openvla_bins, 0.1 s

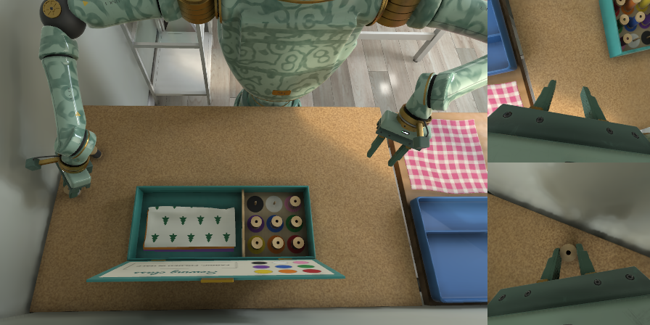R -496 75 824, -46 59 66, -59 -76 27, 29. L 369 -15 770, -19 66 73, -91 -40 12, 48. Base. Camera 842, 3 -37 -93

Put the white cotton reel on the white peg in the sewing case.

128 127 123 128 128 128 53 128 128 128 128 128 128 112 128 128 128
